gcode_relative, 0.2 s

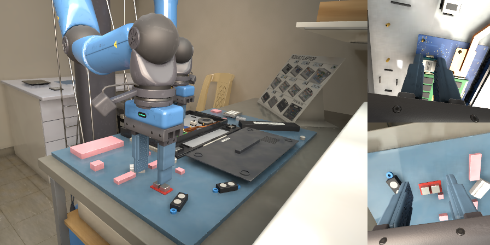R 582 -301 60, 0 0 -100, -100 -4 0, 50. L 374 -10 40, 0 0 -100, 100 1 0, 19. Base. Camera 879 -573 277, -62 73 -30, 75 66 5

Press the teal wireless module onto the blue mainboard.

T2 G91 G1 X0.1 Y0.0 Z-6.1 A0.0 B0.0 C0.0 S0.1
